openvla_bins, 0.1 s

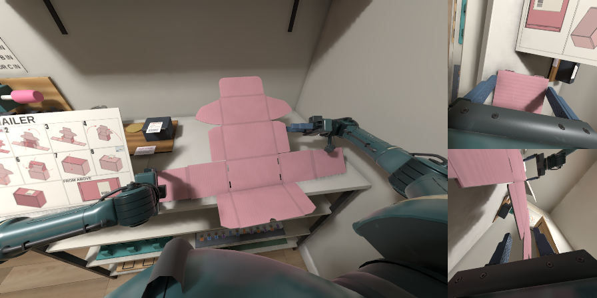R 261 -82 580, -100 -1 0, 0 -6 -100, 45. L -228 127 490, -27 9 96, -10 -99 6, 102. Base. Head -15 41. Camera 1291, 0 -75 -66

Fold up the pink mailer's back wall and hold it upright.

118 129 128 125 123 123 77 128 128 128 128 128 128 203 128 128 128 128 128
